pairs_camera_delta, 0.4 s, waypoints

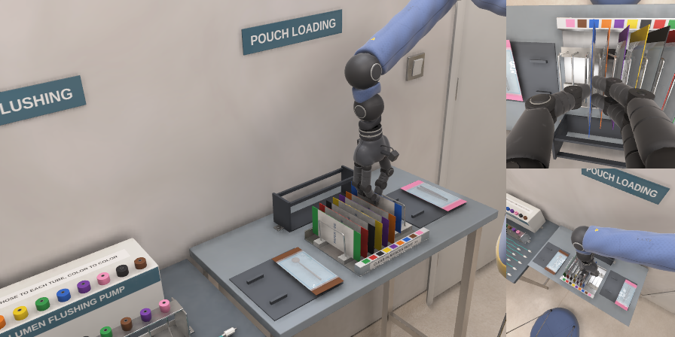R 343 65 1461, 18 85 49, -82 41 -40, 0, tips 0 -11 176, 15 10 178, -15 10 178. Base. Camera 859, -6 -90 -44

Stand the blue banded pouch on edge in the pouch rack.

position x=+2 y=+5 z=+4 rotation rx=-0.1 ry=+0.0 rz=+0.1 thumb thumb_x=+0 thumb_y=+4 thumb_z=-2 index index_x=+0 index_y=-4 index_z=-1 middle middle_x=+0 middle_y=-4 middle_z=-2 | base forward=+0 left=+0 turn_left=+0.0
